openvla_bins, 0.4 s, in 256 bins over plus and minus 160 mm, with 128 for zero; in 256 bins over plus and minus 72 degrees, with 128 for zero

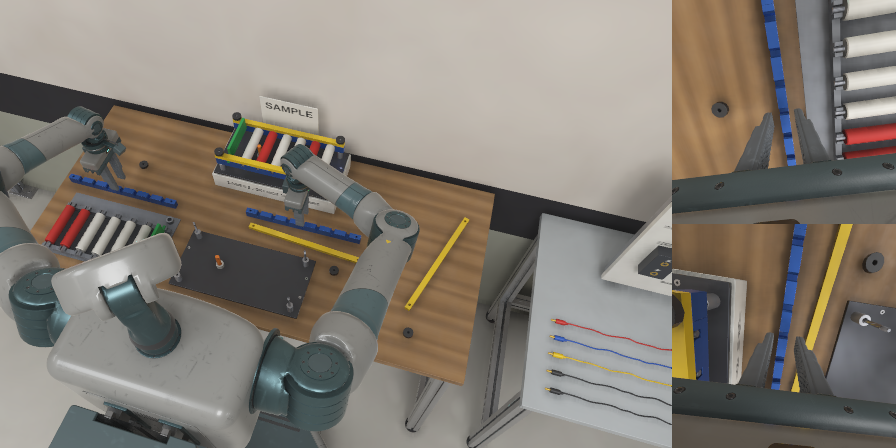R -99 -23 1612, -1 52 86, -27 82 -50, 32. L -659 -130 1669, -1 52 85, -27 82 -50, 32. Base. Camera 2235, 1 -52 -86

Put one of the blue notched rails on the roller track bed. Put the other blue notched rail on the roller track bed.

128 143 155 128 128 128 63 127 143 154 128 128 128 63 128 128 128
